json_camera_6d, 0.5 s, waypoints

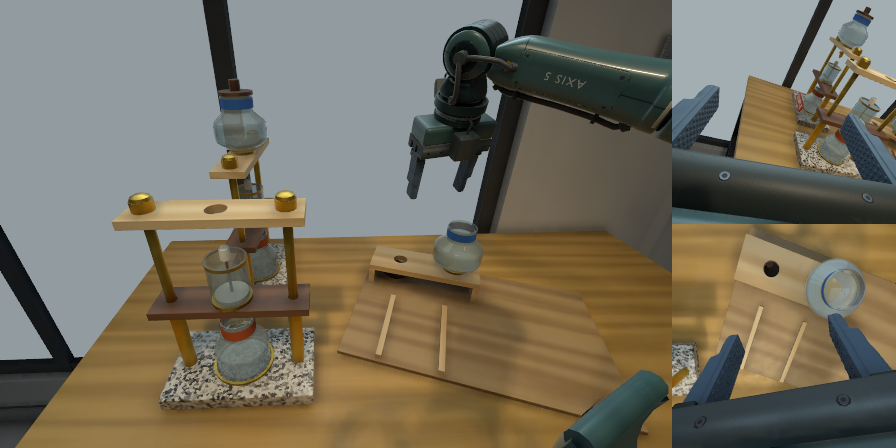R 168 -63 548, -2 73 69, 97 -16 20, 76. L -416 119 186, 8 -41 91, 98 -11 -14, 110. Base. Head -28 29. Camera 463, 0 -88 -48
{"right": {"position": [0.168, -0.063, 0.548], "rotation": [-0.255, -0.667, 0.699, 0.967, -0.161, 0.199], "gripper": 0.076}, "left": {"position": [-0.416, 0.119, 0.186], "rotation": [-0.158, -0.904, -0.398, 0.984, -0.112, -0.137], "gripper": 0.110}, "base": [0.000, 0.000, 0.000], "head": [-0.489, 0.498]}

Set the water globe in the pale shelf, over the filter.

{"right": {"position": [0.246, -0.018, 0.621], "rotation": [-0.538, -0.401, 0.742, 0.843, -0.258, 0.472], "gripper": 0.076}, "left": {"position": [-0.417, 0.120, 0.186], "rotation": [-0.158, -0.903, -0.399, 0.984, -0.112, -0.137], "gripper": 0.110}, "base": [0.000, 0.000, 0.000], "head": [-0.486, 0.498]}
